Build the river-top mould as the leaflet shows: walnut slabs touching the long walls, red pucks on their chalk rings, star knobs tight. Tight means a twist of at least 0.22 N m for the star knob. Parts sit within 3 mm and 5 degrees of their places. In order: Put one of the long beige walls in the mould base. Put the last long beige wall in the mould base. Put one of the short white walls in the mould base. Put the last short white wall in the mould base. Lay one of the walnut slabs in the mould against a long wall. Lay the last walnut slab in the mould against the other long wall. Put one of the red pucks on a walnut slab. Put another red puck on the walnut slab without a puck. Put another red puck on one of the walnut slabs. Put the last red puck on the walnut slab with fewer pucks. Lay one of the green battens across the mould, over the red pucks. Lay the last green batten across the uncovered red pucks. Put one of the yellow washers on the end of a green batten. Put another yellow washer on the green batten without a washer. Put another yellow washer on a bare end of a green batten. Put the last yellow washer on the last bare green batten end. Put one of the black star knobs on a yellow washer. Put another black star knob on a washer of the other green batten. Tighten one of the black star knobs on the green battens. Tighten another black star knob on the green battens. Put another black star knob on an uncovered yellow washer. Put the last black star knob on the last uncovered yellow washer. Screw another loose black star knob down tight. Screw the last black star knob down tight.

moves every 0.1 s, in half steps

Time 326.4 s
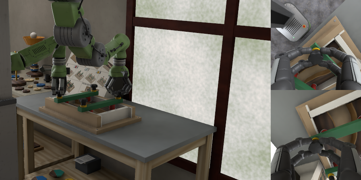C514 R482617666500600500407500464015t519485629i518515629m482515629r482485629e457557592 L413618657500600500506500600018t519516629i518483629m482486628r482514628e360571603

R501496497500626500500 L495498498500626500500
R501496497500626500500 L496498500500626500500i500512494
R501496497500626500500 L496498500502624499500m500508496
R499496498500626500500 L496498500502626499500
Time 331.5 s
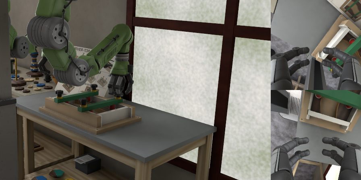C514 R487602611500600500544500590031t519476631i518523630m482524631r482476630e446567552 L395602696500600500598500482032t519524631i518476630m482476630r482524630e373557625

hold
hold
R499502498
hold
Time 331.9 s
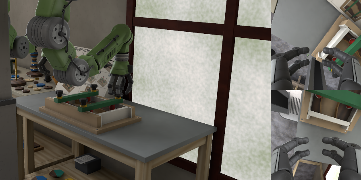C514 R487602611500600500544500590031t519476631i518523630m482524631r482476630e446567552 L395602696500600500598500482032t519524631i518476630m482476630r482524630e373557625

L499500498
hold
hold
hold
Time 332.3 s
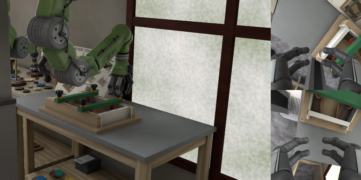C514 R487603611500600500544500590031t519476631i518523630m482524631r482476630e446567552 L395602696500600500598500482032t519524631i518476630m482476630r482524630e373558625

hold
hold
hold
hold
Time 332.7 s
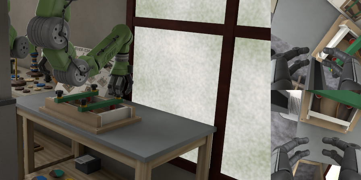C514 R487603611500600500544500590031t519476631i518523630m482524631r482476630e446567552 L395602696500600500598500482032t519524631i518476630m482476630r482524630e373558625

done
